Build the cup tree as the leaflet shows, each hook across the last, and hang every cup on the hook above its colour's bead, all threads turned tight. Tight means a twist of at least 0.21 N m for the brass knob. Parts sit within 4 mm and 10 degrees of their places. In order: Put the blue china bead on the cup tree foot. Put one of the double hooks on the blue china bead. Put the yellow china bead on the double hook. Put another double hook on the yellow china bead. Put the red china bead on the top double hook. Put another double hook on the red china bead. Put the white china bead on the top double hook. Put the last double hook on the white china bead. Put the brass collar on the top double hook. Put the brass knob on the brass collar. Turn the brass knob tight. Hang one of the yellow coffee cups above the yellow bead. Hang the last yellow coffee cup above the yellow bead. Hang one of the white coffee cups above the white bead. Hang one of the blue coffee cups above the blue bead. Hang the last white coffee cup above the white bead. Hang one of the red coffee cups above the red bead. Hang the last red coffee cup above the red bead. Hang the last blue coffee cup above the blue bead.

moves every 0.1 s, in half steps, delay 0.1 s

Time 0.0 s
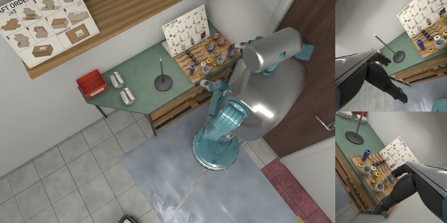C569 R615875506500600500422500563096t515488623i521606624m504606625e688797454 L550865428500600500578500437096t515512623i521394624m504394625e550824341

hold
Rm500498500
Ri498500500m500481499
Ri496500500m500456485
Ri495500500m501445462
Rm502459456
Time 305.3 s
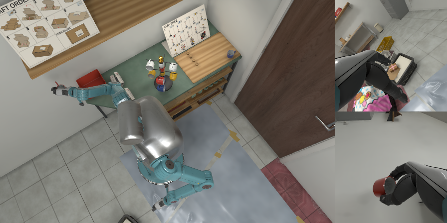C569 R311849429457562565411460479051t516513624i524580625m506578625e393877437 L470963245500600500584500554096t515512623i521394624m504394625e543870279

R549528590503542493500
R552528588503540493500
R553528585503538493500
R548522571501534494500
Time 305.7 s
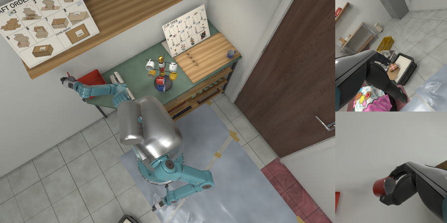C569 R323855448479562576407464504051t516513624i524580625m506578625e401880437 L470963245500600500584500554096t515512623i521394624m504394625e543870279

R539518558501528494500
R532514544501522494500
R525510534502516496500
R514506517
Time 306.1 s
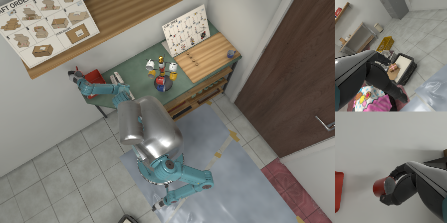C569 R330858458494562578408467520051t516513624i524580625m506578625e405882437 L470963245500600500584500554096t515512623i521394624m504394625e543870279

R504502507500504500500
hold
hold
hold
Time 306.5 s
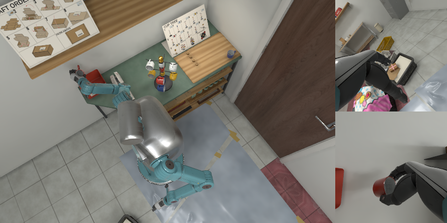C569 R331858459496562578408467521051t516513624i524580625m506578625e406882437 L470963245500600500584500554096t515512623i521394624m504394625e543870279

R511504512502506499500e507498507
R522508529501512497500e514498507
R536514546501520494500e522502504
R549516559501528494500e526504499
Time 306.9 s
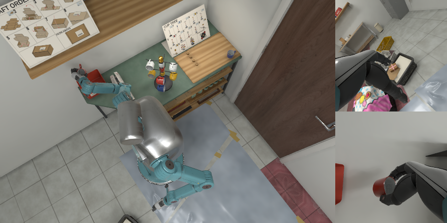C569 R335860464503562579410468529051t516513624i524580625m506578625e408882438 L470963245500600500584500554096t515512623i521394624m504394625e543870279

R560520568503534493500t500517498e532504500
R569522574502536492500e533504502
R575522575503538491500e533502502
R576522574503538491500e534502501
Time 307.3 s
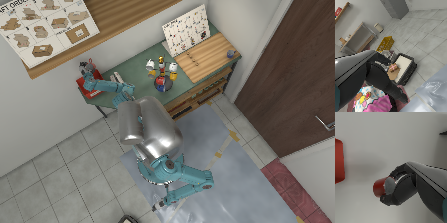C569 R350864480526560576418473550051t516513624i524580625m506578625e415883438 L470963245500600500584500554096t515512623i521394624m504394625e543870279

R580522572503538491500e534500501
R583522570503538491500e534500501
R583520567505536489500e533498502
R586520563505536489500e532498500
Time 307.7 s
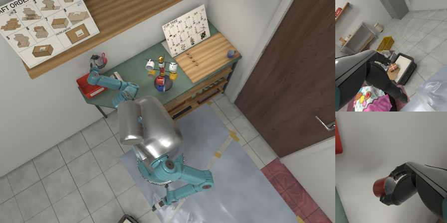C569 R368868494550555567433476570051t516513624i524580625m506578625e422883438 L470963245500600500584500554096t515512623i521394624m504394625e543870278

R588520559505536489500e532496500
R591520557505534489500
R593520553505534489500
R597520551505534489500
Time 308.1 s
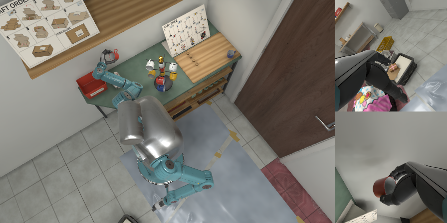C569 R388873506569549553451478584051t516513624i524580625m506578625e429882438 L470963245500600500584500554096t515512623i521394624m504394625e543870278

R599518547507534488500e533492502
R599518544507534488500e534490504
R600518541507532488500
R601518538507532488500
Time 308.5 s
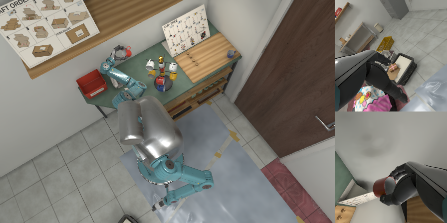C569 R410876515584541536471477593051t516513624i524580625m506578625e435881438 L470963245500600500584500554096t515512623i521394624m504394625e543870278

R604518536507532488500
R604516533508532490500
R607518529508532490500
R607518527509532489500
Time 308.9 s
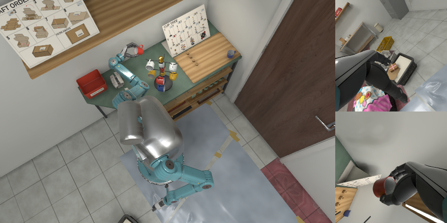C569 R432880521593533517492474596051t516513624i524580625m506578625e439879438 L470963245500600500584500554096t515512623i521394624m504394625e543870278

R608518524511534488500e516482513
R605518521511534488500
R606516518511534488500
R603518513509534489500
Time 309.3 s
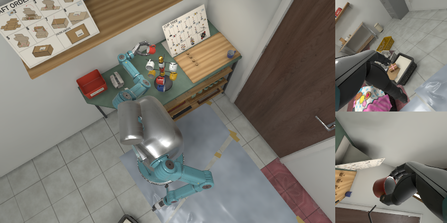C569 R455883525597523495513466593051t516513624i524580625m506578625e441875442 L470963245500600500584500554096t515512623i521394624m504394625e543870278

R595518508512534489500
R586518502512532489500
R565516497510528491500
R545514491510524493500
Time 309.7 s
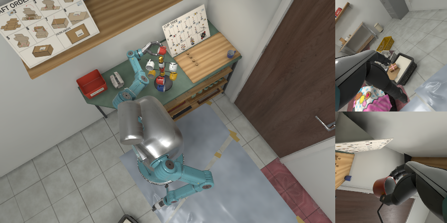C569 R473887525595517474531458585051t516513624i524580625m506578625e437870448 L470963245500600500584500554096t515512623i521394624m504394625e543870278

R525512488507516496500
R514510486503508498500
R505508489
R502504496
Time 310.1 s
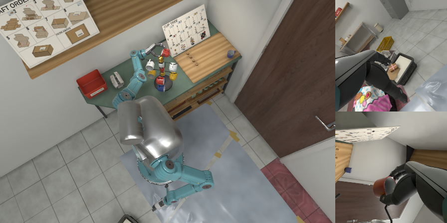C569 R477889522593516467537454581051t516513624i524580625m506578625e434869450 L470963245500600500584500554096t515512623i521394624m504394625e543870278

hold
hold
hold
R499496506
R495494511501498502500
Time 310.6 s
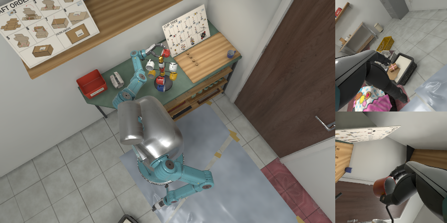C569 R477889522593516467537454581051t516513624i524580625m506578625e434869450 L470963245500600500584500554096t515512623i521394624m504394625e543870278

R490496514501494504500
R486498512499494506500
R479500502
R474500491497500499500
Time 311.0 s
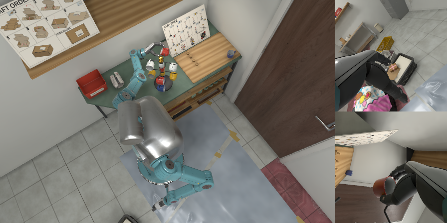C569 R474888524593519470536455582051t516513624i524580625m506578625e434868450 L470963245500600500584500554096t515512623i521394624m504394625e543870278

R479502483498502497500
R488504482
R497502488
hold
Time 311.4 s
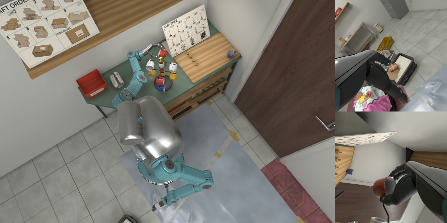C569 R471889521593518469536456582051t516513624i524580625m506578625e434871448 L470963245500600500584500554096t515512623i521394624m504394625e543870279

R499500498
hold
R500500500
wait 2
R501500502
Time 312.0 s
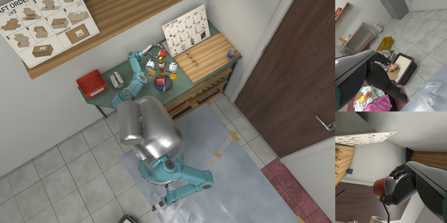C569 R471889521593518469536456582051t516513624i524580625m506578625e435871448 L470963245500600500584500554096t515512623i521394624m504394625e543870278

hold
R501500502
hold
hold
R497506492500502500500
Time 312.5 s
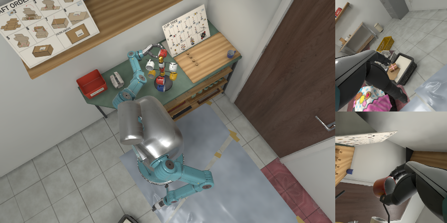C569 R471889521593518469536456582051t516513624i524580625m506578625e434871448 L470963245500600500584500554096t515512623i521394624m504394625e543870278

R495512482500504500500
R492520474
R493522471
R494522470
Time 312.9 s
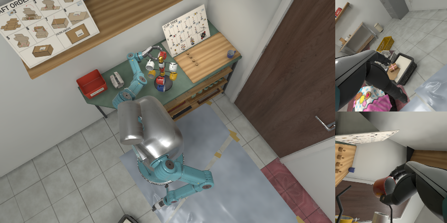C569 R470892517593518467537456581051t516513624i524580625m506578625e435874445 L470963245500600500584500554096t515512623i521394624m504394625e543870278

R494522470
R496520476
R498518482
R498516489
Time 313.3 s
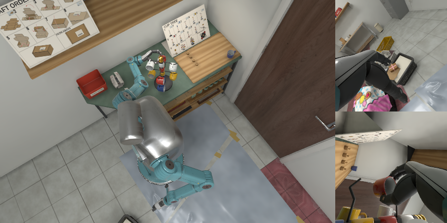C569 R469897512593518467537456581051t516513624i524580625m506578625e437878441 L470963245500600500584500554096t515512623i521394624m504394625e543870279

R497512492
R498508497
hold
hold
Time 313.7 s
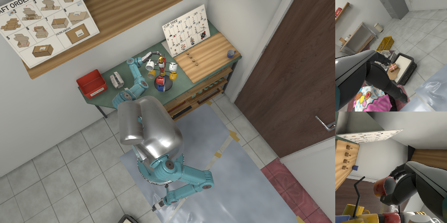C569 R469898511593517467537455581051t514513624i524580625m506579625e437878440 L470963245500600500584500554096t515512623i521394624m504394625e543870278

hold
R500500500
R500500500500500500500
hold
hold
R500500500
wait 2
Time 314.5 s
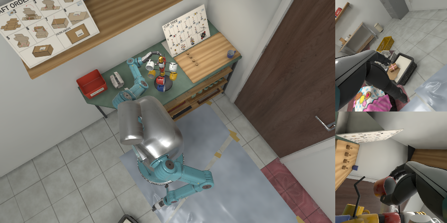C569 R469898510593517467537455581051t514513624i524580625m506579625e437878440 L470963245500600500584500554096t515512623i521394624m504394625e543870278

hold
Rt502512499i499494500m500494499
Rt500503500i500498500m500498500
Rt500499500i500501500m500501500
Rt500499500i500501500m500501500
Rt500499500i500502500m500502500
Rt500498500i500502500m500502500
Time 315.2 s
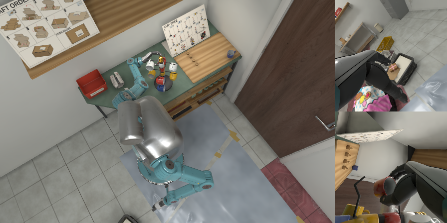C569 R469898510593517467537455581055t514511624i524581625m506580625e437878440 L470963245500600500584500554096t515512623i521394624m504394625e543870278

Rt500496500i500504500m500504500
Rt500497500i500502500
Rt500499500
hold
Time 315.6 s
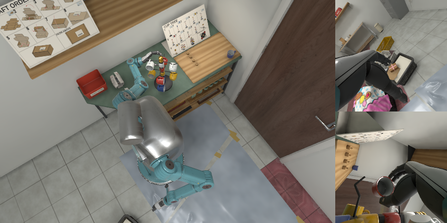C569 R469898510593517467537455581061t514508624i524584625m506584625e437878440 L470963245500600500584500554096t515512623i521394624m504394625e543870278

R497500502t501498500i500503500m500503500
R483498507t501496500i500505500m500505500
R469496511498500501500
R455492516t500498500
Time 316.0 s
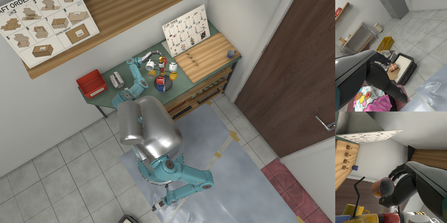C569 R467898511593517467537455581067t515505624i524588625m506588625e434878442 L470963245500600500584500554096t515512623i521394624m504394625e543870278

R453490517
R461482517498498497500
R477468516497496495500
R498446516493494493500
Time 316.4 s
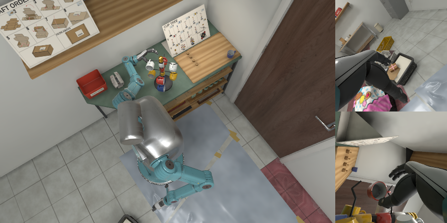C569 R458895515593516468536456582070t515504624i524589625m506589625e429875445 L470963245500600500584500554096t515512623i521394624m504394625e543870278

R516426516492494491500
R529410514492492491500
R536402510492492491500
R536400503491492490500e558486490
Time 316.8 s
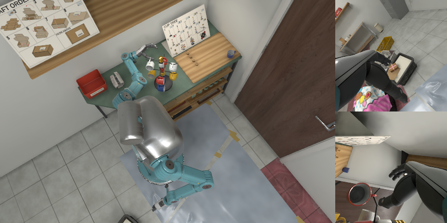C569 R462878518596509472529459587070t515504624i524589625m506589625e440872445 L470963245500600500584500554096t515512623i521394624m504394625e543870279

R530400494491492490500e547496483
R520402479494494492500e537506475
R510402464496496493500e532506476
R500408450498498497500e519512478
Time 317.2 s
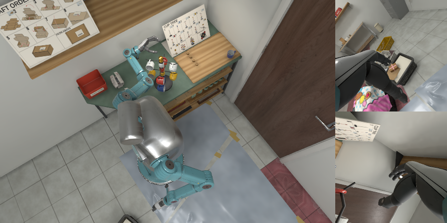C569 R467857516597502477523463590070t515504624i524589625m506589625e449872441 L470963245500600500584500554096t515512623i521394624m504394625e543870279

R493412440503500501500e500522478
R493416432508504504500e487522485
R499416431509506506500e478518493
R509414434510508508500t500501500e480506506
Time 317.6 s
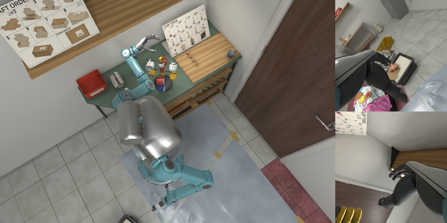C569 R467839503597505477523461589070t515504624i524589625m506589625e447876438 L470963245500600500584500554096t515512623i521394624m504394625e543870279

R515412439511508509500e475498517
R519410446510508508500e482484527
R519412453509508506500e493470533
R517418464508506504500e503462534
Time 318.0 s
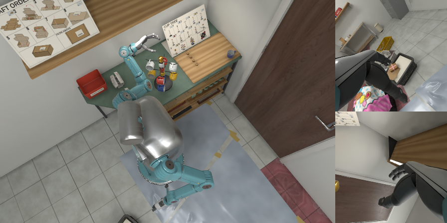C569 R470821490595513472530456585069t515505624i524589625m506589625e444873443 L470963245500600500584500554096t515512623i521394624m504394625e543870279

R513430472505504504500e501462531
R509450482504502502500e487478523
R505468489e475492517
R501484494e482496510
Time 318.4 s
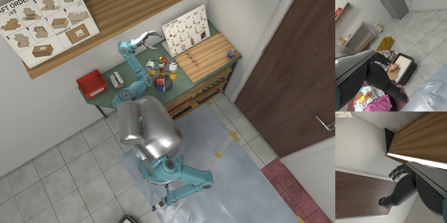C569 R473808485594517471534454582069t515505624i524589625m506589625e441868448 L470963245500600500584500554096t515512623i521394624m504394625e543870279

Re492498503
hold
hold
hold
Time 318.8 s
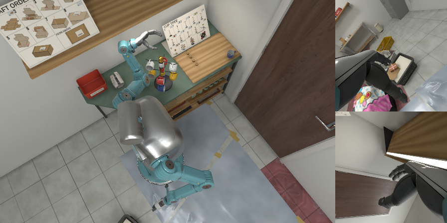C569 R473807484594516471534454582069t515505624i524589625m506589625e440868448 L470963245500600500584500554096t515512623i521394624m504394625e543870278

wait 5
B499500499
B497500496
B496499493
B494499491
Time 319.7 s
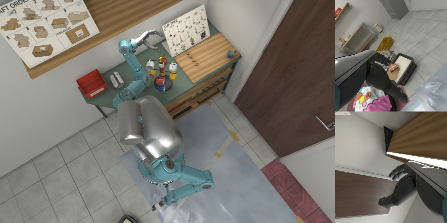C569 R475807485594516470535454582069t515505624i524589625m506589625e442868449 L470963245500600500585500553096t515512623i521394624m504394625e543870278

R498502501 B493499490
B492498488
R500500500 B491498486
B490498485
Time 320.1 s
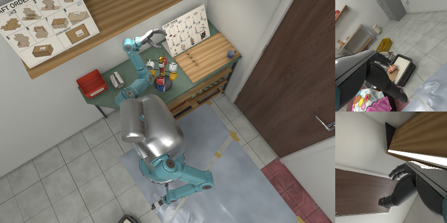C569 R482807487593516466537454580069t515505624i524589625m506589625e448868452 L469963247500600500586500550096t515512623i521394624m504394625e543870278

B490499485
B490499485
B491498486
B491498487
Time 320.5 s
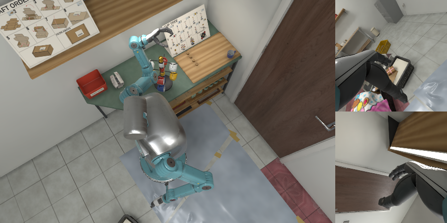C569 R492807489591516462541454579069t515505624i524589625m506589625e457868456 L468963250500600500589500546096t515512623i521394624m504394625e544870277

B492499488
B493499489
B494499491
B496499494
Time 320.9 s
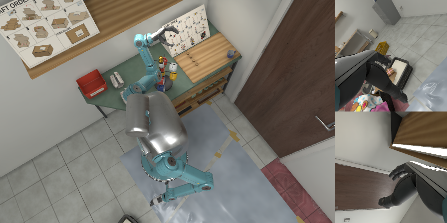C569 R499807490590516459544454577069t515505624i524589625m506589625e463868458 L467963252500600500590500543096t515512623i521394624m504394625e544870276

B498500496
hold
hold
B499500500
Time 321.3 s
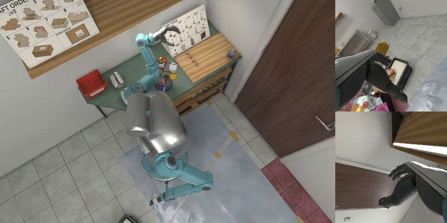C569 R501807490589516458544454577069t515505624i524589625m506589625e464868458 L467963252500600500590500543096t515512623i521394624m504394625e544870276

B499499499
B499499498
B498500497
B498500497
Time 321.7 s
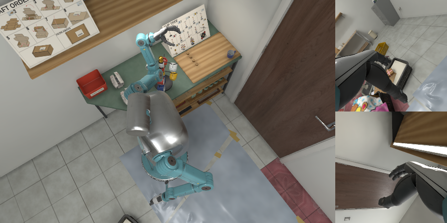C569 R502807490589516458545454577069t515505624i524589625m506589625e465868459 L466963253500600500591500542096t515512623i521394624m504394625e544870276

B498500497
B497499496
B497499495
B497499495
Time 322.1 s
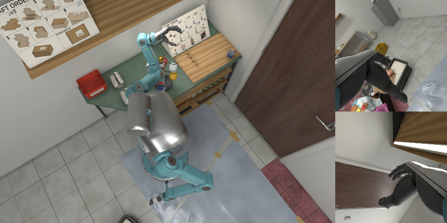C569 R504807490589516457546454576069t515505624i524589625m506589625e467868459 L466963254500600500591500541096t515512623i521394624m504394625e544870276

B496500495
B496500494
B496499494
B496499494
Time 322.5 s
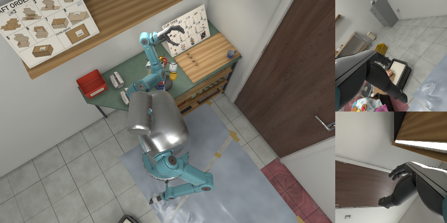C569 R508807491588516455547454575069t515505624i524589625m506589625e470868460 L466963254500600500592500540096t515512623i521394624m504394625e544870276

B496499493
B495499493
B495499493
B495499493
